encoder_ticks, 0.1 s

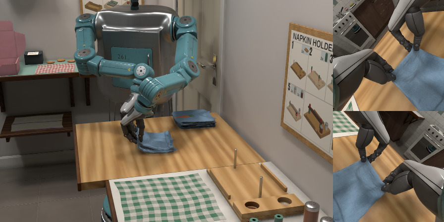R joints 75 -15 -89 67 40 -98 132, 473 127 58, 2 26 -97, 68 -71 -17, 1, tips 16 35 126, 22 51 126, 2 50 126. L joints 67 13 -38 45 66 -92 -65, 570 164 56, -16 17 -97, -8 98 18, 1, tips 16 -34 125, 22 -51 126, 7 -50 126. Torso joints 311. Base. Camera 1968 647 684, -91 -24 -33, -25 97 -1
2896,1872,1036,2813,2505,934,3551,1,16,35,126,22,51,126,2,50,126,2809,2198,1618,2563,2799,1000,1308,1,16,-34,125,22,-51,126,7,-50,126,311,0,0,2048

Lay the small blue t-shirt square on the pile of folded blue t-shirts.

2908,1866,1050,2820,2511,913,3553,0,20,74,106,18,26,113,5,39,118,2814,2207,1624,2588,2803,981,1325,0,20,-71,107,19,-27,113,5,-37,119,311,0,0,2048
